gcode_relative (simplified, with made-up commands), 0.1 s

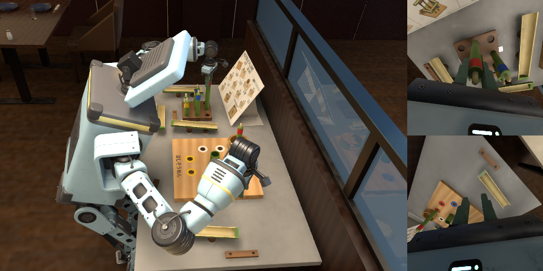R 431 -396 320, 14 11 -98, -68 -71 -18, 26. L 530 488 198, 0 -1 -100, -61 -79 1, 25. Base. Camera 86 -1098 1193, 20 74 -64, 97 -22 5

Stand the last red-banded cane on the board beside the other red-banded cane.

T2 G91 G1 X0.0 Y0.0 Z9.2 A0.0 B0.0 C0.0 S0.2
